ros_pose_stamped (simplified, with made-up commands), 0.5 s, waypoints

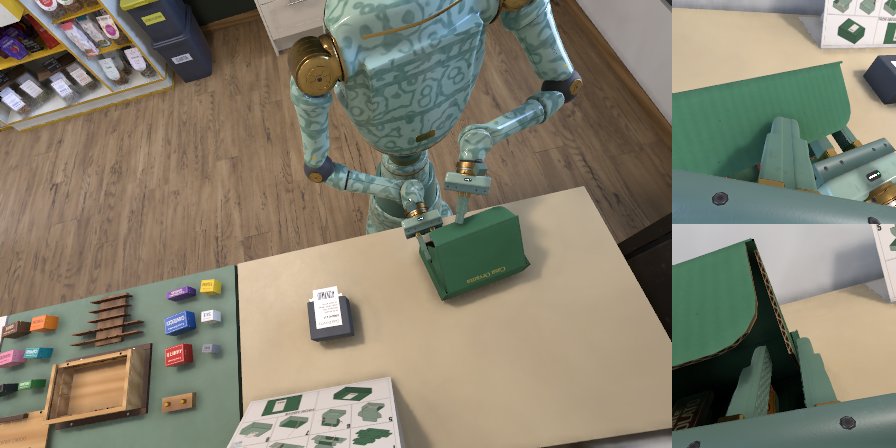R 440 -108 110, 99 -8 -6, -9 -99 -6, 24. L 395 -17 182, 72 -51 -48, -57 -82 0, 0. Base. Camera 691 -310 1061, -43 -3 -90, 33 93 -19
right_pose: {position: {x: 0.4399, y: -0.1078, z: 0.1102}, orientation: {x: 0.725, y: -0.053, z: 0.687, w: 0.006}}
right_gripper: {position: 0.0240}
left_pose: {position: {x: 0.3949, y: -0.0166, z: 0.1817}, orientation: {x: 0.820, y: -0.257, z: 0.487, w: 0.155}}
left_gripper: {position: 0.0000}
base: {forward: 0.0000, left: 0.0000, turn_left: 0.000}

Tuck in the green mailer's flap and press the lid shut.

right_pose: {position: {x: 0.3899, y: -0.1213, z: 0.1097}, orientation: {x: 0.774, y: -0.004, z: 0.633, w: -0.015}}
right_gripper: {position: 0.0000}
left_pose: {position: {x: 0.3956, y: -0.0161, z: 0.1815}, orientation: {x: 0.820, y: -0.257, z: 0.488, w: 0.154}}
